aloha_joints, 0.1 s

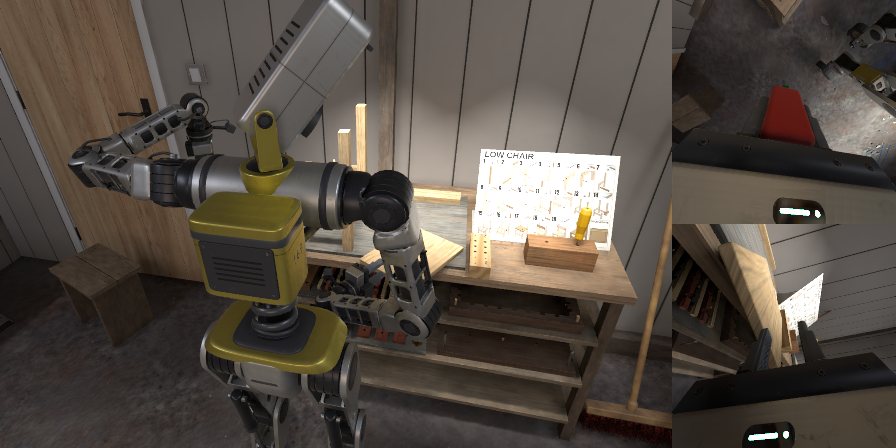R joints 4 17 -70 85 102 97 20, 362 -157 819, 86 -51 1, 0 0 100, 38. L joints 66 76 -51 118 -87 107 -19, 357 339 1076, 0 0 -100, -87 -50 0, 42. Torso joints 471. Base. Camera -647 -332 1620, 81 24 -53, 26 -96 -4
[1.158, 1.318, -0.890, 2.068, -1.522, 1.864, -0.325, 0.38, 0.065, 0.302, -1.217, 1.475, 1.786, 1.692, 0.353, 0.34, 0.471, 0.000, 0.000, 0.000]

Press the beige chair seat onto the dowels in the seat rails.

[1.160, 1.318, -0.888, 2.069, -1.520, 1.867, -0.324, 0.29, 0.085, 0.258, -1.242, 1.326, 1.806, 1.684, 0.459, 0.34, 0.471, 0.000, 0.000, 0.000]
